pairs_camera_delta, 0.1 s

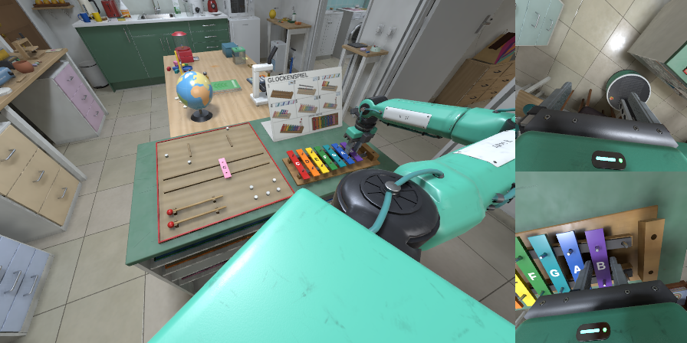R 420 -94 795, 1 67 74, 95 -23 20, 34. L -590 273 107, 0 67 74, 69 -54 48, 110. Base. Head -46 48. Camera 581, 0 -67 -75

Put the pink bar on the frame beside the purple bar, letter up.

R: position x=-1 y=-12 z=-13 | L: position x=+0 y=+0 z=+0 rotation rx=+0.1 ry=+0.0 rz=+0.0
